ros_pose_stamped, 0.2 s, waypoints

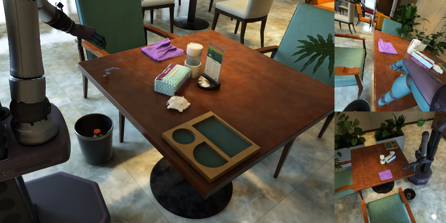R 368 413 837, 26 26 -93, 93 -32 17, 96, tips 15 -10 124, 21 103 125, 4 103 125, -13 104 122, -28 103 103. Base. Camera 86 -814 1402, 40 68 -61, 88 -46 7
pose: {position: {x: 0.3682, y: 0.4128, z: 0.8368}, orientation: {x: -0.790, y: -0.583, z: -0.185, w: 0.027}}
gripper: {position: 0.0960}
thumb: {thumb_x: 0.0152, thumb_y: -0.0099, thumb_z: 0.1238}
index: {index_x: 0.0208, index_y: 0.1031, index_z: 0.1251}
middle: {middle_x: 0.0043, middle_y: 0.1034, middle_z: 0.1250}
ring: {ring_x: -0.0126, ring_y: 0.1038, ring_z: 0.1218}
little: {little_x: -0.0280, little_y: 0.1026, little_z: 0.1031}
base: {forward: 0.0000, left: 0.0000, turn_left: 0.000}

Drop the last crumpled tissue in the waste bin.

pose: {position: {x: 0.3916, y: 0.3466, z: 0.8564}, orientation: {x: -0.832, y: -0.518, z: -0.199, w: 0.013}}
thumb: {thumb_x: 0.0150, thumb_y: -0.0100, thumb_z: 0.1238}
index: {index_x: 0.0208, index_y: 0.1027, index_z: 0.1249}
middle: {middle_x: 0.0043, middle_y: 0.1032, middle_z: 0.1250}
ring: {ring_x: -0.0126, ring_y: 0.1039, ring_z: 0.1218}
little: {little_x: -0.0281, little_y: 0.1027, little_z: 0.1031}
base: {forward: 0.0001, left: -0.0001, turn_left: 0.000}
